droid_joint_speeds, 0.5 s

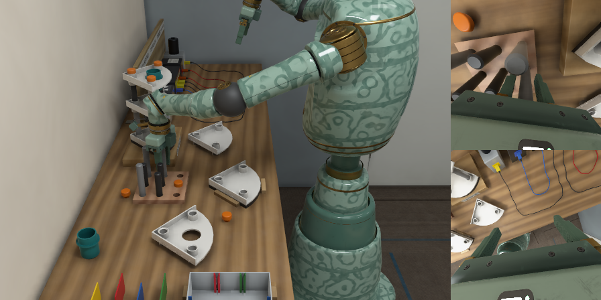R joints 62 61 -36 126 132 -142 107, 419 -309 337, 27 0 -96, 0 -100 0, 110. L joints 71 24 -84 54 101 -89 47, 574 223 60, -1 0 -100, -17 -99 0, 37. Torso joints 390. Base. Camera 74 1489 850, 20 -85 -48, -98 -22 -2

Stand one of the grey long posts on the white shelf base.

[0.00, 0.00, 0.00, 0.00, 0.00, 0.00, 0.00, 0.00, -0.02, -0.01, 0.00, -0.02, -0.03, 0.04, -0.02, 1.00, 0.000, 0.000, 0.000, 0.000]
